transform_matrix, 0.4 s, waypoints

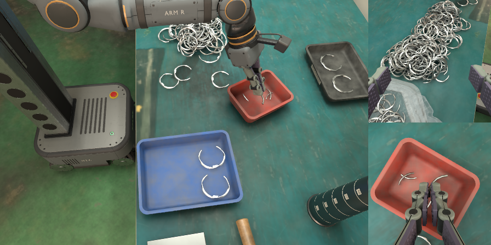R 679 -322 819, 38 -30 -87, -61 -79 1, 3. L 498 314 971, 27 -75 -60, -94 -35 2, 106. Camera 455 -701 1347, 4 49 -87, 100 -9 -1
right matrix: 0.691 -0.614 0.381 0.679 -0.534 -0.789 -0.303 -0.322 0.487 0.006 -0.873 0.819; gripper: 0.003
left matrix: 0.223 -0.936 0.272 0.498 -0.555 -0.352 -0.754 0.314 0.801 0.017 -0.598 0.971; gripper: 0.106

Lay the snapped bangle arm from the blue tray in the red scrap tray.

right matrix: 0.686 -0.616 0.388 0.682 -0.537 -0.788 -0.302 -0.321 0.492 -0.001 -0.871 0.778; gripper: 0.000
left matrix: 0.222 -0.936 0.273 0.498 -0.556 -0.351 -0.754 0.314 0.801 0.016 -0.598 0.971
